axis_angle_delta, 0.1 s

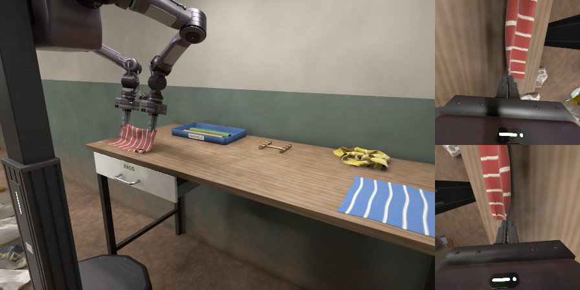R 336 -89 945, -23 2 -97, 97 -8 -23, 2. L 353 118 943, -23 2 -97, -97 8 23, 2. Base. Camera -428 -956 1202, 80 53 -28, 56 -83 0

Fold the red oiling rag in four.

right position: -1.9 -0.7 1.7; rotation: -0.12 -0.83 -0.54 3.3; gripper: 0.0
left position: -1.2 -0.7 1.7; rotation: -0.13 -0.83 -0.54 3.3; gripper: 0.0
base: 0.0 0.0 0.0
